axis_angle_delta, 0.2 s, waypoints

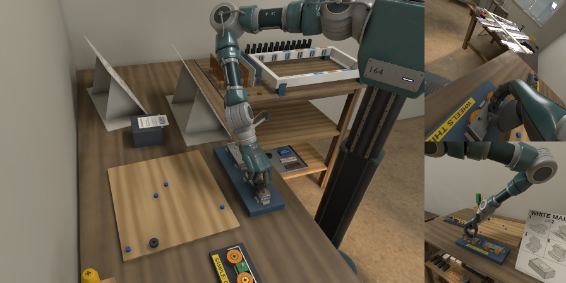R 309 -204 64, -2 0 -100, 28 96 0, 22, tips 15 29 124, 24 66 125, 6 66 124, -10 43 56, -22 42 51. Base. Camera 968 118 754, -63 -49 -60, -64 77 4

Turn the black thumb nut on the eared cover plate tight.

position: 0.1 0.1 0.1; rotation: 0.01 -0.02 1.00 17.1; gripper: 2.4; thumb: 0.0 -0.1 0.0; index: 0.0 0.2 0.0; middle: 0.0 0.1 0.0; ring: 0.0 0.0 0.0; little: 0.0 0.0 0.0
base: 0.0 0.0 0.0
